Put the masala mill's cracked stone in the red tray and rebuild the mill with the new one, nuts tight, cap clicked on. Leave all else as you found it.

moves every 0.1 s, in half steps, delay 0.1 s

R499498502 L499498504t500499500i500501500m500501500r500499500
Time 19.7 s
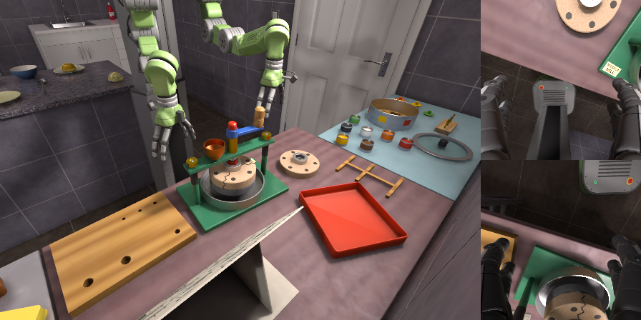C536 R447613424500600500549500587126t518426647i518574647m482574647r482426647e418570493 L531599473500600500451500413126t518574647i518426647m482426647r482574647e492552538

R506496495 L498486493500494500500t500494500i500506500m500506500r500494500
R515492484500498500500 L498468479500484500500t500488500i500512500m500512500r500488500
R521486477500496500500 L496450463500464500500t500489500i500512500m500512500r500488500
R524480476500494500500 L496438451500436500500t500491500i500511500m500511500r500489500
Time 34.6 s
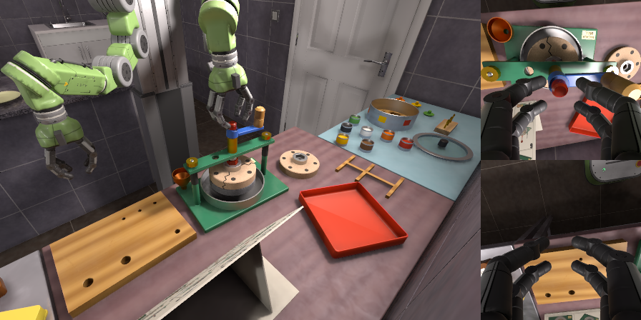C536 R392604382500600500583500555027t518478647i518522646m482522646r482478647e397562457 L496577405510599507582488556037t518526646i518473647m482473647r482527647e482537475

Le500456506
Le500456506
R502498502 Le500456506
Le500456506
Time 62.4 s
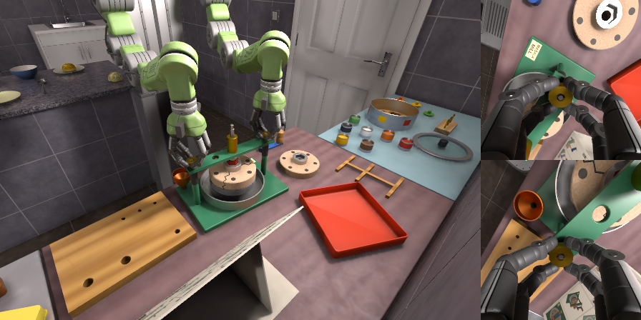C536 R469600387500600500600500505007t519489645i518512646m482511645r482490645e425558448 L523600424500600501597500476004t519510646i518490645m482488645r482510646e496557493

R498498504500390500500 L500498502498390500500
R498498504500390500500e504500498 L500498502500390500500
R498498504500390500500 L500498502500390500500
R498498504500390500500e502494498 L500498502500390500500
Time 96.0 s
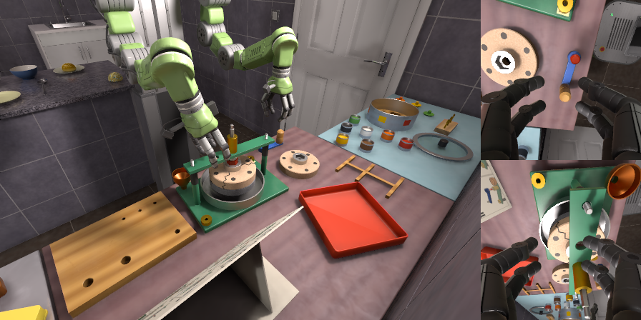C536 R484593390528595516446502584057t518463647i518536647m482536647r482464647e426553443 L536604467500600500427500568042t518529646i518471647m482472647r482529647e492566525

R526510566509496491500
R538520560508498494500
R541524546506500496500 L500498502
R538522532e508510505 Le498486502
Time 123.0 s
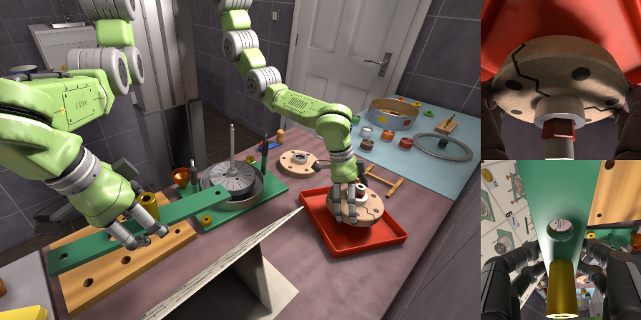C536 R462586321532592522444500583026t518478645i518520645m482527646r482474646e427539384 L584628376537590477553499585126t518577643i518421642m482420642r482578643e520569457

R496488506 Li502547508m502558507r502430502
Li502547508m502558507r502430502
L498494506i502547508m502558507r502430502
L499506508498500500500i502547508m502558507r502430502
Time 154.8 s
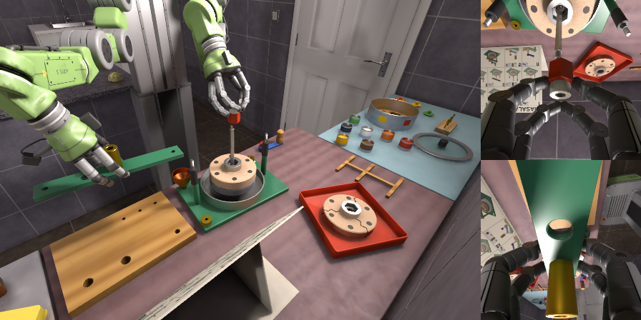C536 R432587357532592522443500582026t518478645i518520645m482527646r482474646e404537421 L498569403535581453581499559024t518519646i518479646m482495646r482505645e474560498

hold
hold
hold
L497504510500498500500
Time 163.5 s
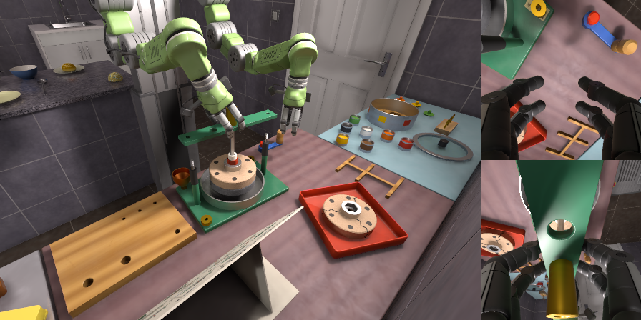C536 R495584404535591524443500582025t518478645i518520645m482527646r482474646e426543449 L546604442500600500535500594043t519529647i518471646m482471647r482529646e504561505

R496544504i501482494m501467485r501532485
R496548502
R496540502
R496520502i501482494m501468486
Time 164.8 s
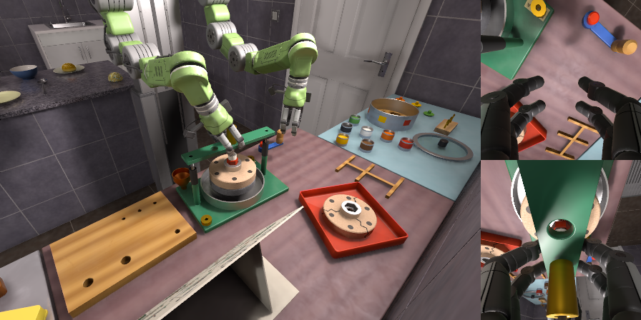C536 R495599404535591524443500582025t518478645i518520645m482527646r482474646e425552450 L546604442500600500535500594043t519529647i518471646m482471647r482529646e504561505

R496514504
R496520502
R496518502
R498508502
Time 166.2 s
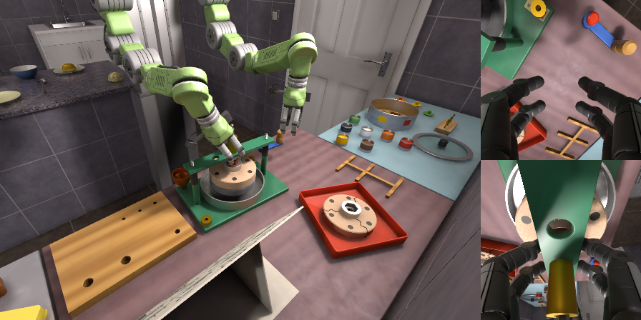C536 R495606404535590524443500582031t518476645i518523646m482529646r482471646e425555450 L546604443500600500535500594043t519529647i518471646m482471647r482529646e504561505

Rt500498500i500502500m500502500r500498500
Rt500490500i500513500m500508500r500491500
Rt500487500i500516500
Rt500491501i500514500m500505500r500494500
R498498502i500505500r500498500
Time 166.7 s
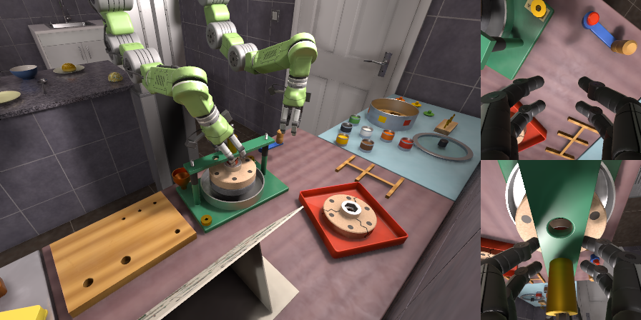C536 R495606404535590524443500582056t518464646i518536646m482536646r482464646e425555450 L546604443500600500535500594043t519529647i518471646m482471647r482529646e504561505

R498482502
R498468502
R498462502
R498466502
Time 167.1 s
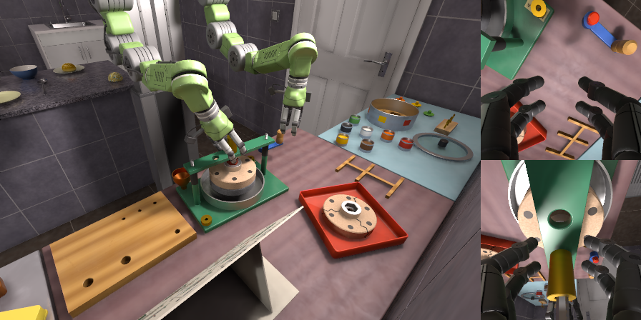C536 R495601404535591524443500582058t518464647i518537646m482536646r482463646e425552450 L546604443500600500535500594043t519529647i518471646m482471647r482529646e504561505

R498478502
hold
hold
hold
hold
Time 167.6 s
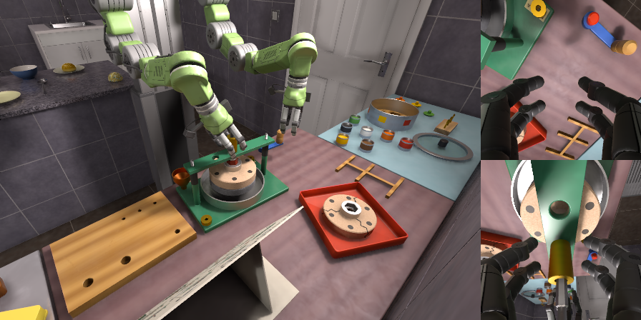C536 R495598404535591524443500582058t518464647i518537646m482536646r482463646e426551450 L546604443500600500535500594043t519529647i518471646m482471647r482529646e504561505

hold
hold
R498500502
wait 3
R494478498t500506500i500495500m500495500r500505500 L484484503500504500500t500495500i500505500m500505500r500495500
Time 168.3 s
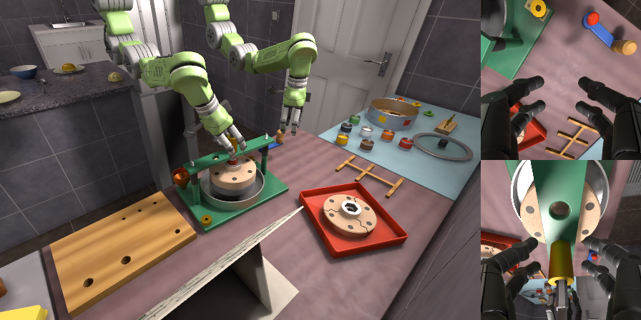C536 R495599404535591524443500582058t518464647i518537646m482536646r482463646e425551450 L546604443500600500535500594043t519529647i518471646m482471647r482529646e504561505

R488458495t500511500i500489500m500489500r500511500 L466470504500508500500
R475448486498500504500t500512500i500488500m500488500r500512500 L448468503500520500500t500495500i500505500m500505500r500495500
R466450476496500506500t500505500i500489500m500489500r500511500 L438476504500532500500t500496500i500505500m500504500r500496500
R472468462495500508500t500505500i500496500m500495500r500504500 L438486502500536500500t500496499i500506499m500507499r500494499
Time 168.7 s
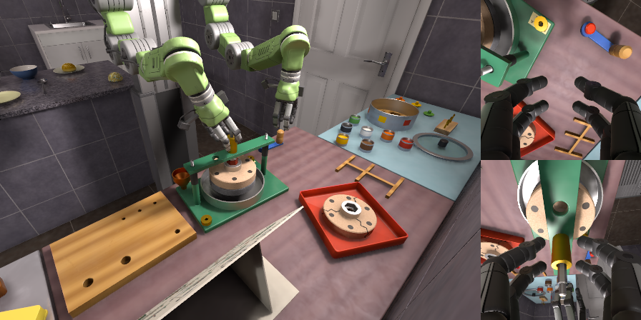C536 R490589401533592523443500582035t518475647i518526646m482525646r482475646e425546448 L537598443501600500548500588031t519523647i518476646m482476647r482524646e499560507

R483492451495502508500i500496500m500497500r500504500 L442496500502536500500t500498500i500501500m500502500r500498500
R496518434493502510500t500506498i500493498m500493498r500507498 L448504499502538500500t500495499i500506498m500507498r500494498
R505536424489504515500t500501500i500499500m500499500r500501500 L452510501500538502500t500500501i500499501m500498501r500501501e477494512
R511544421487504517500t500504499i500495499m500494499r500505499 L458518501500538502500
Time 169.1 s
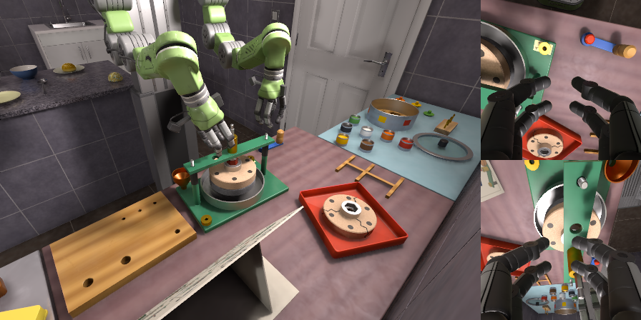C536 R488592387525595518444499583024t518480646i518520645m482519646r482480645e429543439 L525599443501600500571499571023t519519646i518481645m482482646r482519646e493560509

R511548427487504517500t500499501i500502501m500502501r500498501 L464526502500538502500m500497501r500503501
R508552437487504517500m500502501 L468534504500538500500t500501500i500499500
R505550450487504515500i500502501 L472534502500536500500
R497552460487502513500 L476540504500536500500
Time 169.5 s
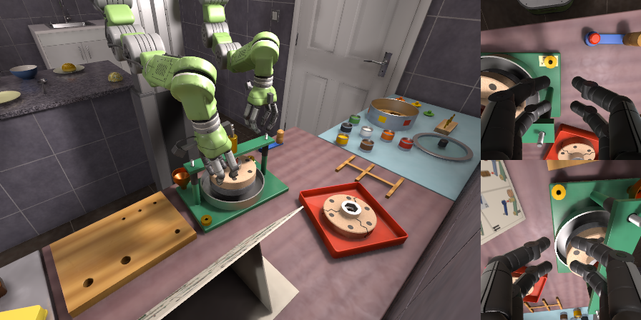C536 R490603372514598511447498584026t518479646i518521646m482521647r482479646e437541429 L518606442501600500588499548027t519521647i518478647m482479647r482522647e489563512

R490556469489502511500 L480542503500538500500
R483562477489502511500 L482546503500538502500
R475566486489502513500 L484550501500536502500
R468570496491502511500 L486556501498536500500
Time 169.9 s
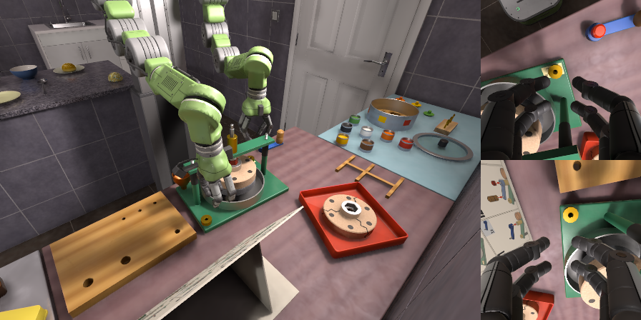C536 R487615366506600505447499585027t518479647i518522646m482521647r482479646e439542426 L515615442500600501597500525027t519521647i518478646m482479647r482522647e487566513

R464570506493502508500 L486562503498536500500
R465560514494502506500 L488560503500526500500
R471542514e485540517 L492552503500514500500
R483520509 L496530502498506500500
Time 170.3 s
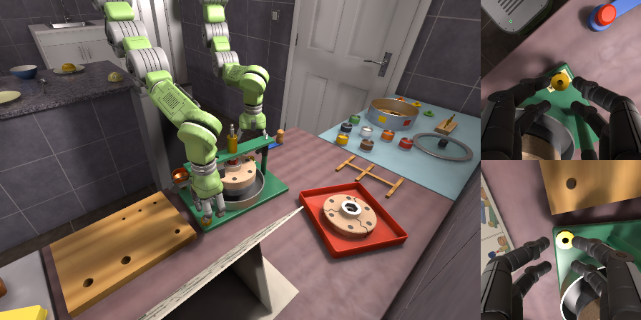C536 R479629367500600501449500586027t518479647i518522646m482521647r482479646e436552430 L512629442500600501600500502027t519521647i518478646m482479647r482522647e486572515

R492506506
L500498502
L500500504
hold
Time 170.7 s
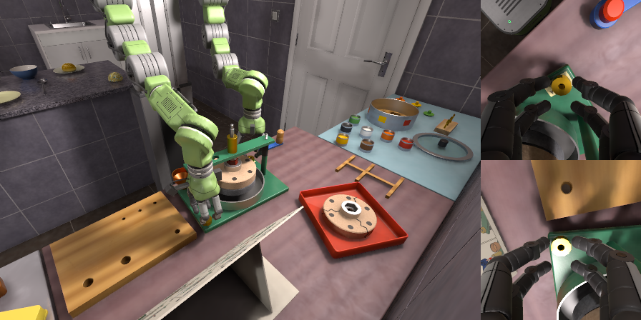C536 R478630367500600500449500586027t518479647i518522646m482521647r482479646e435553430 L512631442500600500600500501027t519521647i518478646m482479647r482522647e486573515

hold
L500498502
hold
L502498502
hold
L500500502
hold
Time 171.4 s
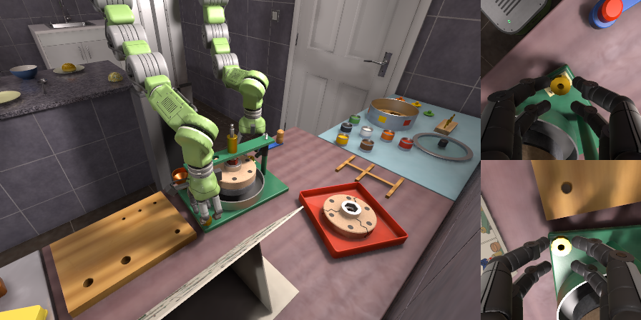C536 R478630367500600501449500586027t518479647i518522646m482521647r482479646e435553430 L512631442500600500600500502027t519521647i518478646m482479647r482522647e486573515

R500506504 L498508502
R498522504498502500500 L498522502500502498500
R498530504 L498530502
R498528504 L498528502
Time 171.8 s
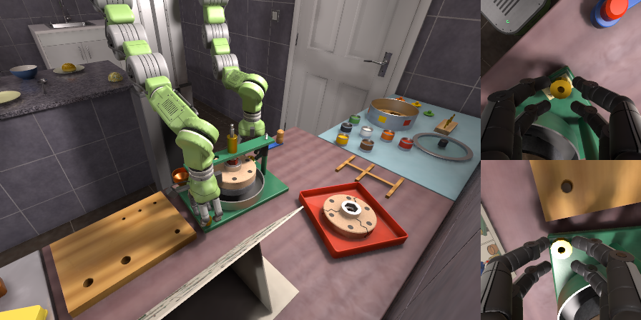C536 R478635367500600500449500586027t518479647i518522646m482521647r482479646e436554430 L512635442501600500600499501027t519521647i518478646m482479647r482522647e485574515

R500516502 L500518504
hold
R498498504 L498500504
hold
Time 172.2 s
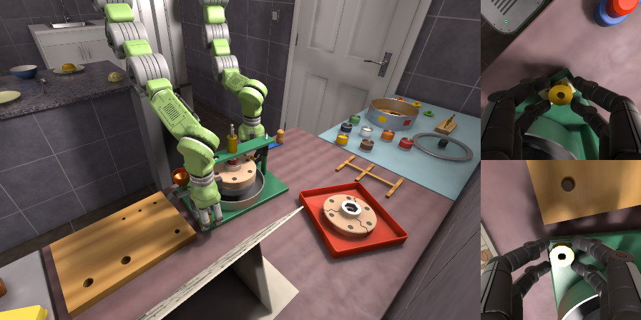C536 R478637367500600500449500586027t518479647i518522646m482521647r482479646e436554429 L512637442501600500600499501027t519521647i518478646m482479647r482522647e485575515

hold
hold
Rt500503500i500498500m500497500r500502500 L500500502t500497500i500502500m500503500r500497500
R500500502t500505500i500492500m500495500r500507500 L500502502t500495500i500508500m500505500r500492500
Ri500490500m500495500r500510500 Lt500495500i500510500m500505500r500490500
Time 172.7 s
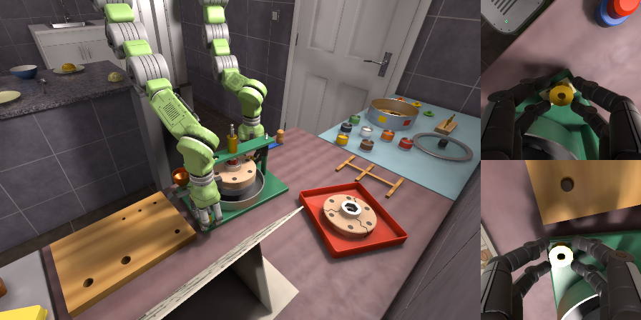C536 R478637367500600500449500586025t518480647i518521646m482520647r482479646e436554429 L512637442501600500600499501025t519520647i518479646m482480647r482521647e485575515

R498498504t500505500i500495500m500495500r500504500 Lt500495500i500505500m500506500r500495500
Rt500505500i500495500m500495500r500504500 L500498502t500495500i500504500m500506500r500496500
Rt500501500i500499500m500499500r500501500 Lt500498499i500503499m500504499r500497499
Rt500502499i500494498m500495498r500506498 Lt500496498i500508497m500507497r500492497
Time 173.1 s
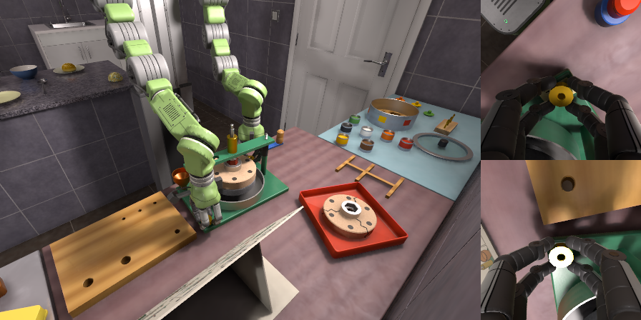C536 R478637367500600500449500586012t518486647i518514647m482515647r482485647e436554429 L512638442501600500600499501013t519515647i518486647m482486647r482514647e485575515

Rt500505497i500489495m500490495r500511495 Lt500495497i500509496m500507496r500491496
Rt500507496i500487494m500487494r500514494 Lt500493498i500510497m500508497r500490497
Rt500506497i500489495m500489495 Li500509497r500491497
Rt500506498i500489496m500490497 Li500509497m500508497r500491497
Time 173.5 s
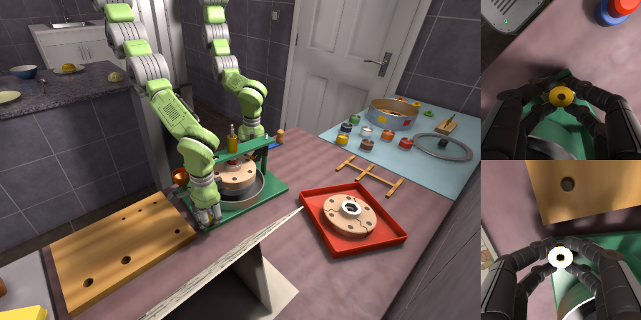C536 R478638367500600500449500586006t518488645i518510645m482511645r482488645e436554429 L512638442501600500600499501008t519513646i518489646m482488646r482511646e485575515

Lr500491496
Li500510496
Rm500490496r500513496 Lt500494497m500509496r500490496
R498496504t500506498
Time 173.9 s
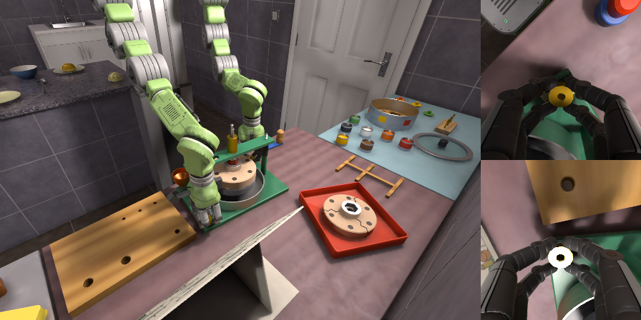C536 R478637367500600500449500586006t518488645i518510645m482511646r482488645e436554429 L512638442501600500600499501008t519512646i518489646m482488646r482511646e485575515

hold
Ri500488496r500513495 Li500511496
Rt500507497r500514494 Lr500490496
Ri500488495m500489495 Li500511495m500510496
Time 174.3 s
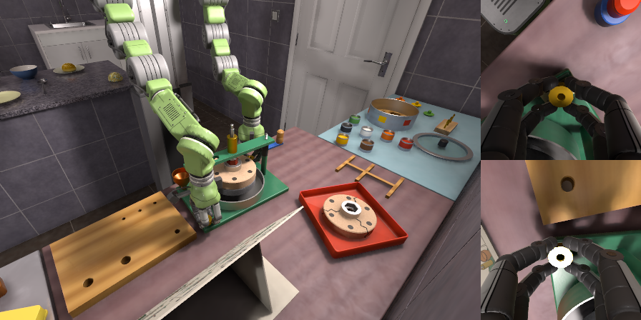C536 R478637367500600500449500586005t519489645i518510646m482511646r482488646e436554429 L512638442501600500600499501007t519512646i518489646m482489645r482511646e485575515

Rm500489496 Lt499493497i500511495r500489495
R498492504 L500492502
R498482504 L500478502i500512495m500510496r500488495
R500472504 L500458504500492500500
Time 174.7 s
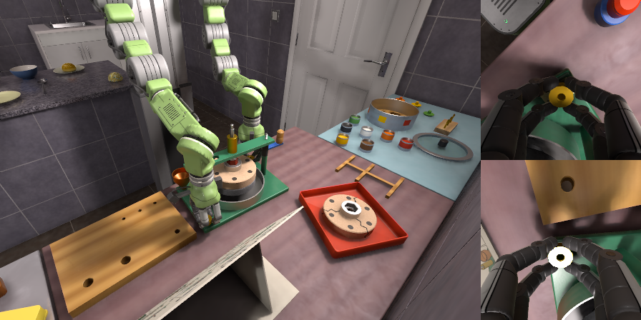C536 R478637367500600500449500586005t519489645i518510646m482511646r482488646e436554430 L512637442501600500600499501007t519512646i518489646m482489645r482510646e485574515

R500460504 L500436506500476500500
R502446504500496500500 L502426506500456500500
R506434502500488500500 L503430508500434500500
R510428499500484500500 L503438508500422500500
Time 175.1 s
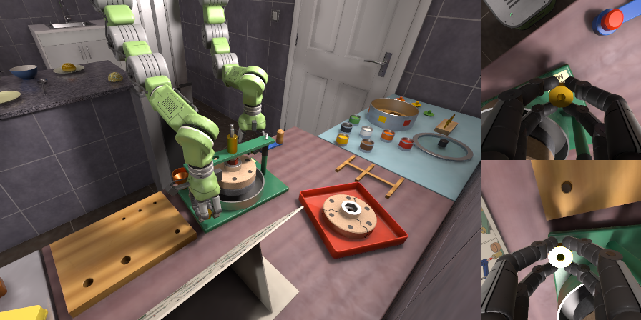C536 R479627367500600499448501585005t519489645i518510646m482511646r482488646e435552431 L512624443501600500597499525007t519512646i518489646m482489645r482510646e486571515

R510430499500482500500 L504446508500418502500
R508436505502480500500 L504448504500418502500
R503442512502478500500 L506450500502418500500
R497442518500476500500 L506452496502418500500
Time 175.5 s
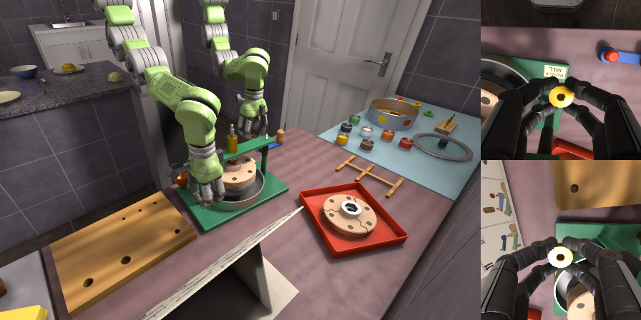C536 R481613367501600500436501577005t519489645i518510646m482511646r482488646e436548431 L513612443500600500565500576007t519512646i518489646m482489645r482510646e487568513

R492440527500474500500e498496506 L505456492500418502500e511474479
R486442535500474502500 L509458485500418500500
R480446539500476502500 L511460481500418500500
R477456542502478500500 L512464475500420500500
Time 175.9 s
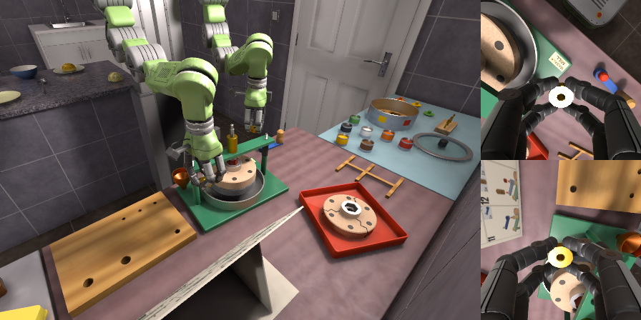C536 R479601373500600499422501563005t519489645i518510646m482511646r482488646e433549437 L515603441500600501508499600007t519512646i518489646m482489645r482510646e489564508

R474462540502480500500 L514464469500420500500
R471472542502484502500 L518466461498418500500
R471480542502486502500 L521470455498420498500
R470488540502490500500 L523476452500434498500
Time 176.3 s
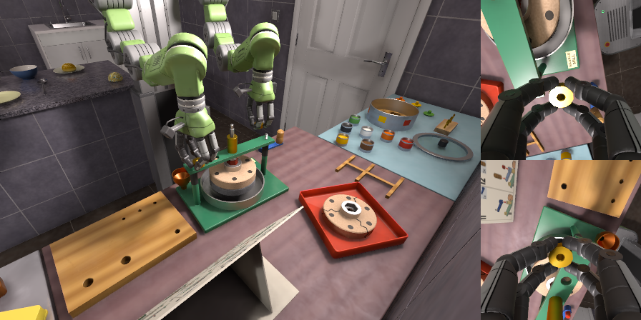C536 R473594381500600499414501552005t519489645i518510646m482511646r482488646e428550444 L519596432499600500450499586007t519512646i518489646m482489645r482510646e493560498

R474494534 L521484455500456500500
R481498523 L516490469498476500500
R491500513502500502500 L509494487
hold
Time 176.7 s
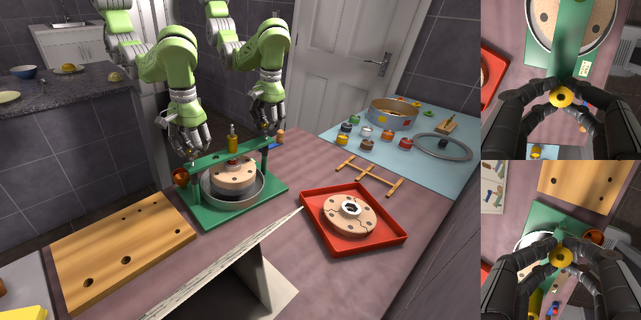C536 R469593386501600500413501549005t519489645i518510646m482511646r482488646e425551448 L523593424499600501427499569007t519512646i518489646m482489645r482510646e496557491

hold
L498498506
Rt499506498i501488495m501489495r501515494
hold
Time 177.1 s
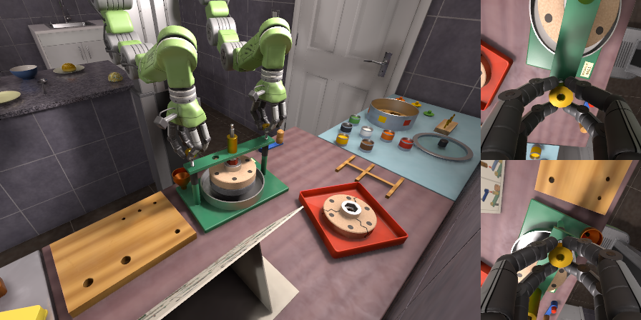C536 R469593387500600500413500549005t519489645i518510646m482511646r482488646e425551448 L523593424500600500427500568007t519512646i518489646m482489645r482510646e496557491

R500500502
hold
hold
hold
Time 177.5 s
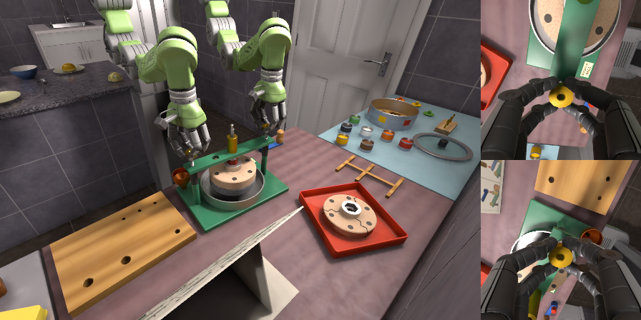C536 R469593387500600500413500549005t518489646i518510646m482511646r482489646e425551447 L523593424500600500427500568007t519512646i518489646m482489645r482510646e496557491

R498498502498492500500 L500498504500490500500
R498500502498482500500 L500500504500478500500
R500500502500476500500 L498500502500472500500
R500500502500474498500 L498500502500470500500
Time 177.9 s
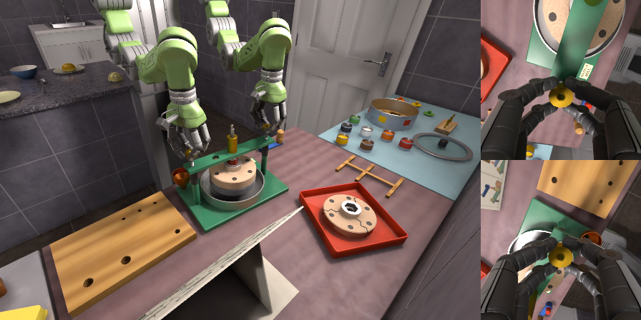C536 R469593387500600500409500541005t518489646i518510646m482511646r482489646e425551448 L523593424500600500420500560007t519512646i518489646m482489645r482510646e496557491

R498504502500474498500 L500500502500466500500
R498506504500476500500 L500502504500466498500
R500506504500482500500 L500504504500472498500
R500510504 L498508504500478500500
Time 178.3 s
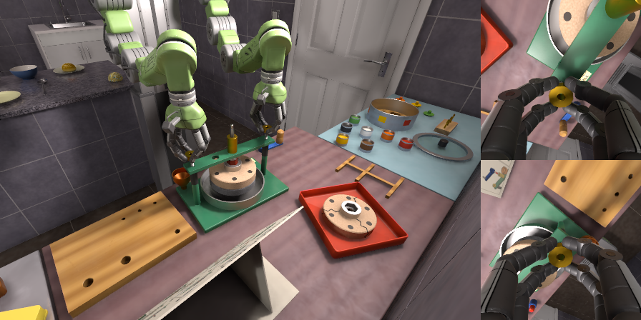C536 R469595386500600500403500524005t518489646i518510646m482511646r482489646e425553447 L523594423500600500408500540007t519512646i518489646m482489645r482510646e496558491

R498512502498498500500 L498512504
R498512502 L500514504498496500500
R500512504 L500516504
R500512502 L498518504
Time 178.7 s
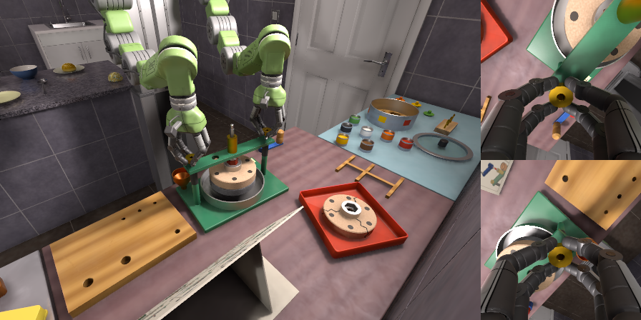C536 R469597387500600499402501522005t518489646i518510646m482511646r482489646e425555448 L523597424500600500405500532007t519512646i518489646m482489645r482510646e496560491

L498510502
hold
hold
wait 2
R500498502500544500500i501488495m501489496r501514494 L498498502500544500500
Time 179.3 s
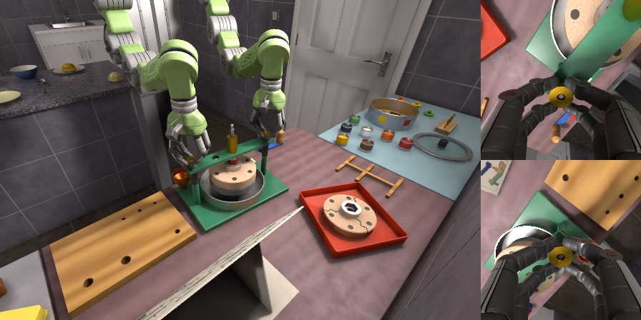C536 R469599387500600499402501522005t518489646i518510646m482511646r482489646e425556448 L523599424500600500405500532006t519511645i518490646m482489645r482510646e496562492

R498498502500588500500 L498498502500588500500
R498498502500604500500 L498498502500606500500
R498498502500604500500 L498498502500608498500
R498498502500606498500t500505498i501489495m501489496r501513494 L498498502500606498500
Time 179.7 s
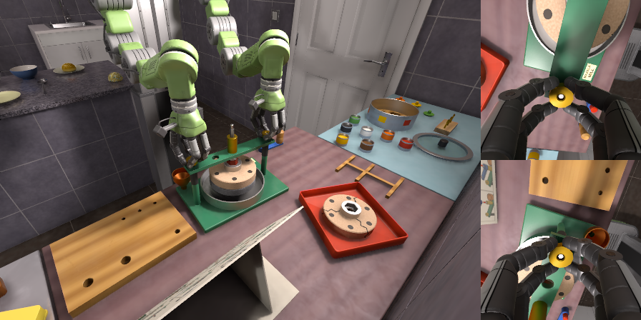C536 R469599387500600500426501567005t518489646i518510646m482512646r482489646e424554448 L523599424500600500433500574006t519511645i518490646m482489645r482511646e496561492

R498498502500606498500i501489495m501490496r501513494 L498498502500606500500
R500498502500606500500i501489495m501490496r501513494 L498498502500606500500
R500498502500606500500i501489496m501490496r501513495 L498498504500606500500
R500498502500606500500 L498498504500606498500
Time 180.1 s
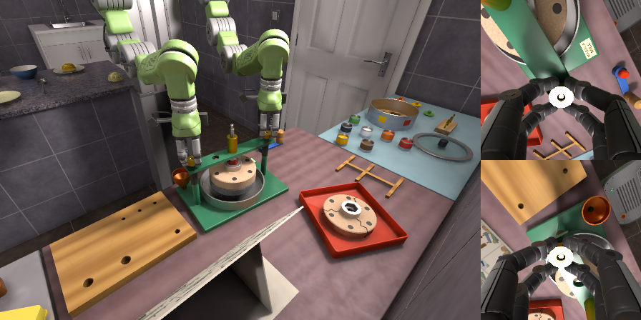C536 R469599387500600499505501600005t518489646i518510646m482512646r482489646e424549450 L523599424500600499516501599006t519511645i518490646m482489645r482511646e495559493

R500498502500606500500 L498498502500606498500
R500498502500606500500 L498498502500606500500
R500498502500606500500 L500498504500606500500
R500498502500606498500i501489496m501490496r501512495 L500498504500606500500
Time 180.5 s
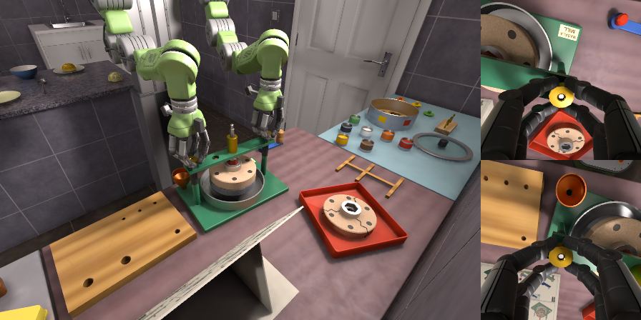C536 R469599387500600499575501567006t518489646i518510646m482512646r482489646e424544450 L523600424500600499582500558006t519511645i518490646m482489645r482511646e495557494

R500498502500606498500t500504499i501489496m501491497r501511495e502498498 L500498502500606498500
R500498502500606500500i501490496m501491497r501511495 L500498502500606498500
R500498502500606500500i501490496m501491497r501511496e504502496 L500498502500606500500
R500500502500606500500i501491496m501492497r501511496 L500498502500606500500
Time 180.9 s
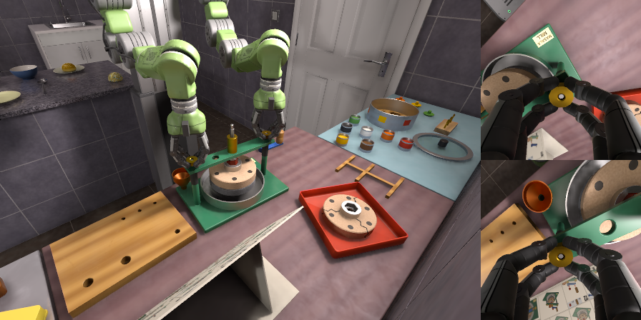C536 R469599387500600500600500494006t518488646i518510647m482512647r482489646e424543450 L523600424500600499598500483006t519511645i518490646m482489645r482511646e495554494

R500500500500606500500t500503499i501492497m501494497r501509496e504504496 L500498502500606498500
R500500502500606500500i501494498m501495498r501508497 L500498502500606498500
R500500502500606500500t500502499i501495498m501496499r501507497 L500498502500606500500
R500500502500606500500i501495498m501497499r501507497e502504498 L500498502500606500500
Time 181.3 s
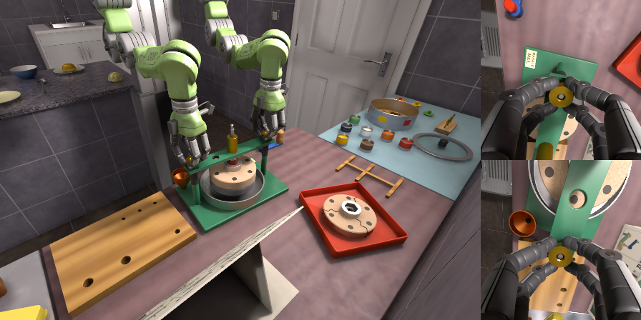C536 R469599387500600500566500425006t519488646i518510647m482512646r482488647e424542449 L523600424500600500557500418006t519511645i518490646m482489645r482510646e495551495

R500500500498606500500i501495498m501496498 L500498502500606500500
R500500502498606500500i501495498m501496498r501508497e502506498 L500498502500604500500
R498500502500606498500t499505498i501493497m501494498r501510496 L500498502500606500500
R498500502500606498500t499506498i501491496m501492497r501512495e500502496 L500498502500606500500
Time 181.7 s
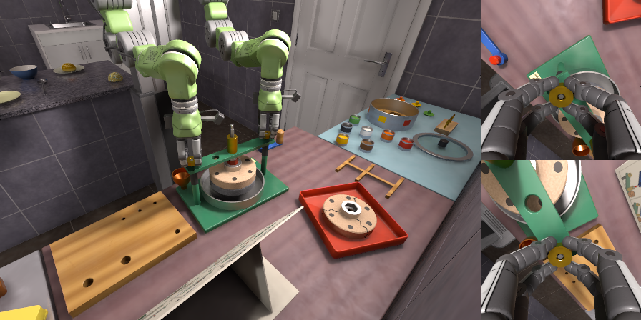C536 R469599387500600500493500400006t519488646i518510646m482512646r482488647e424542450 L523600424500600500482500402006t519511645i518490646m482489645r482510646e495547495

R500500502500606500500i501490496m501491497r501513495 L500498500498606500500
R500498502500606500500t500506498i501490496m501491497r501513495e502504496 L500498500498606500500
R500498502500608500500i501491496m501492497r501512495 L500498502500606500500
R498500500500606500500t500505498i501491496m501492497r501511496e502502498 L498498500500606500500
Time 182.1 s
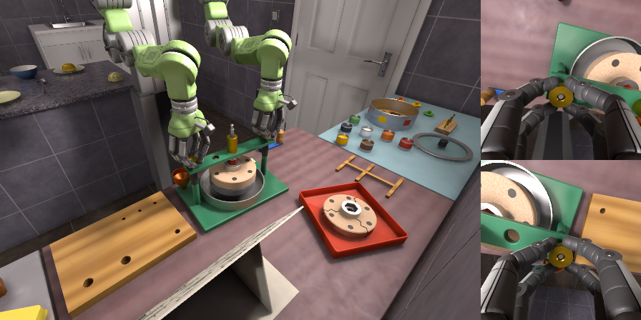C536 R469599387500600500424500435005t518489646i518510646m482512646r482489646e424542449 L523600424500600500417500444006t519511645i518490646m482489645r482510646e495544495

R498500502500598500500t500504499i501492497m501493498r501510497 L498498500500598500500
R498498502500562500500t500503499i501493498m501494498r501509497e502502498 L498498502500562500500
R500498500500524500500i501493498m501494498r501508497
Rt500502499i501494498m501495498r501507497 L498498502500504500500
